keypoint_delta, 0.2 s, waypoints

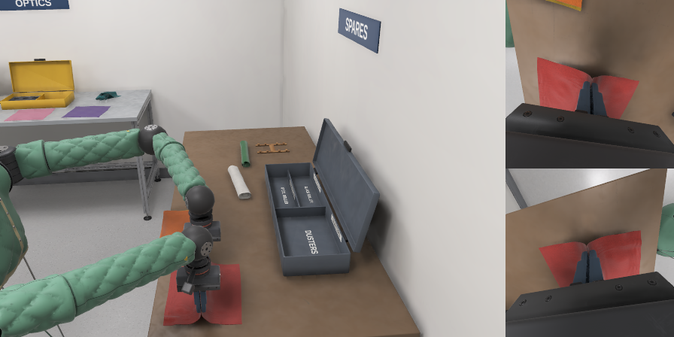R -155 839 931, 0 100 0, -100 0 -6, 2. L -168 838 1154, 1 100 0, 100 -1 6, 2. Base. Camera 1686, -1 42 91, 100 2 0

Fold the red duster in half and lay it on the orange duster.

R500464501495500499504500499 L500464500496500499505500500 B500500500
